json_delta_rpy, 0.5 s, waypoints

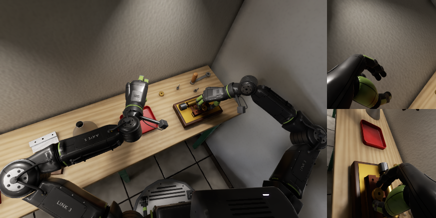R 486 -149 93, 2 3 -100, 27 96 3, 28, tips 14 25 125, 24 68 125, 6 67 126, -10 43 56, -22 42 51. L 517 148 217, 64 -9 -76, -74 17 -65, 33, tips 15 -23 125, 23 -70 125, 6 -71 125, -10 -40 66, -22 -39 60. Base. Camera 111 175 799, 47 -15 -87, -12 -99 10

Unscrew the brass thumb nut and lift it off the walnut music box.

{"right": {"position": {"x": 1.8, "y": -1.0, "z": 3.1}, "rotation": {"roll": 0.9, "pitch": 0.6, "yaw": -49.9}, "grip": 0.31, "thumb": {"thumb_x": 0.3, "thumb_y": -0.4, "thumb_z": 0.0}, "index": {"index_x": -0.1, "index_y": 0.4, "index_z": 0.0}, "middle": {"middle_x": 0.0, "middle_y": 1.6, "middle_z": 0.0}, "ring": {"ring_x": 0.1, "ring_y": -2.1, "ring_z": 6.0}, "little": {"little_x": 0.8, "little_y": -2.2, "little_z": 6.4}}, "left": {"position": {"x": 0.7, "y": 0.4, "z": -0.7}, "thumb": {"thumb_x": -0.2, "thumb_y": 0.5, "thumb_z": -0.3}, "index": {"index_x": 0.0, "index_y": -0.2, "index_z": 0.0}, "middle": {"middle_x": -0.2, "middle_y": 0.0, "middle_z": 0.2}, "ring": {"ring_x": 0.0, "ring_y": 0.0, "ring_z": 0.1}, "little": {"little_x": 0.2, "little_y": 0.0, "little_z": 0.1}}}
